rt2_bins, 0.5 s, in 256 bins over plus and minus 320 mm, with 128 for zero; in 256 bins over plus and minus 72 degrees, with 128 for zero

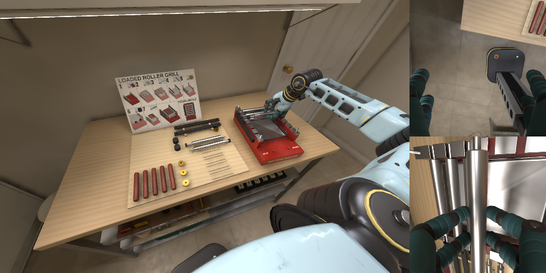R 455 -588 157, 41 -11 -91, -88 23 -42, 16, tips 19 -16 130, 19 16 131, -19 16 131, -19 -16 130. L 350 339 388, 0 0 -100, 0 -100 0, 112, tips 19 66 131, 19 -66 131, -19 -66 131, -19 66 131. Base. Head -28 46. Camera 123 -39 560, 61 -33 -72, -48 -88 0

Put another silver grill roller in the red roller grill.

0 128 128 113 128 127 128 251 128 128 128 128 128 128 128 128 128 128 128 128 128 128 128 128 128 128 0 128 128 128 128 128 128 128 128 128 128 128 128 128 128 128 128 128
